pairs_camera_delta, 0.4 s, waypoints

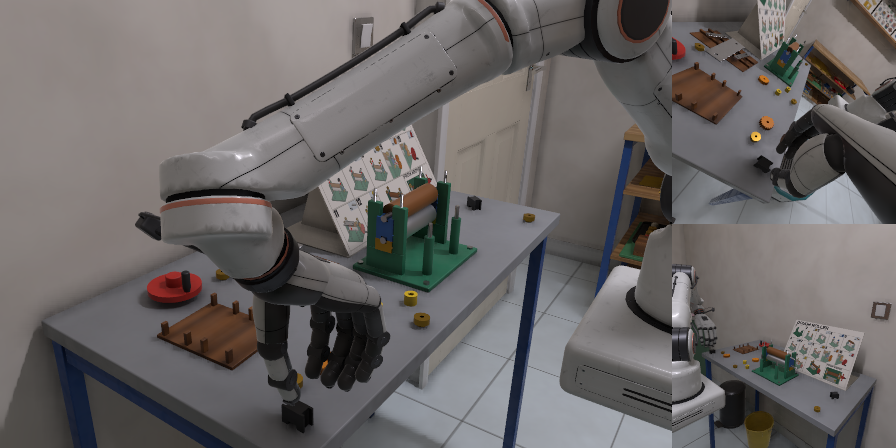R -35 176 681, -1 93 37, 60 -29 74, 28, tips 21 42 177, 30 91 178, 6 91 178, -18 92 173, -39 95 155. Base. Camera 496, 1 -93 -38

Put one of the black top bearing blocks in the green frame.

position x=-14 y=+17 z=+19 rotation rx=+0.0 ry=+0.5 rz=+0.1 grip=+1 thumb thumb_x=+0 thumb_y=+0 thumb_z=+0 index index_x=+0 index_y=+0 index_z=+0 middle middle_x=+0 middle_y=-1 middle_z=+0 ring ring_x=+0 ring_y=+0 ring_z=+0 little little_x=+0 little_y=+0 little_z=+0
